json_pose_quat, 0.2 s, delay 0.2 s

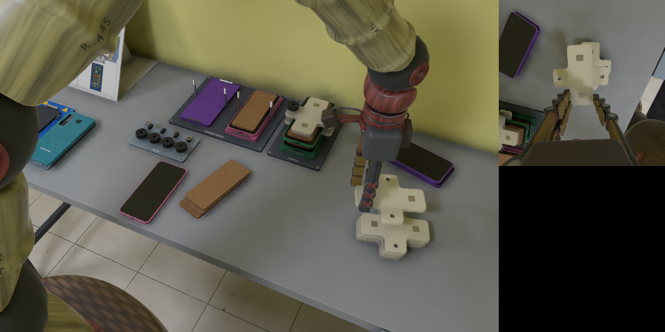R 578 -203 97, 0 0 -100, -89 -45 0, 47. Base. Camera 23 -338 744, 56 39 -73, 56 -83 -2
{"arm": {"position": [0.578, -0.203, 0.097], "rotation": [0.000, -0.852, 0.523, -0.001], "gripper": 0.047}, "base": [0.000, 0.000, 0.000]}

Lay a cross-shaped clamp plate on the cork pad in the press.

{"arm": {"position": [0.614, -0.094, 0.106], "rotation": [0.001, -0.950, 0.311, -0.002], "gripper": 0.043}}
